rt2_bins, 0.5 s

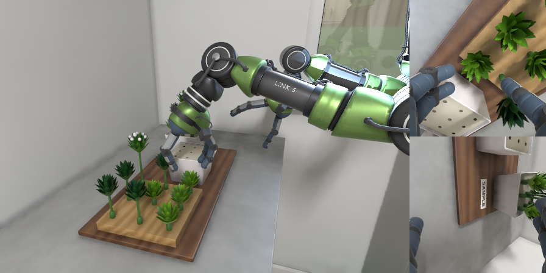R 436 -257 945, 69 -7 -72, 71 -7 70, 126, tips 0 -75 146, 12 74 147, -12 74 147. L 607 -29 937, 6 -13 -99, 91 42 0, 53, tips 0 36 146, 12 -34 147, -12 -34 147. Base. Camera 539 500 1216, 5 -93 -37, -100 -6 0

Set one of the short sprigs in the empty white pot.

0 128 128 128 128 128 128 0 128 128 128 128 128 128 128 128 128 128 128 113 128 128 128 147 128 128 128 128 128 128 128 128 128 128 128 128
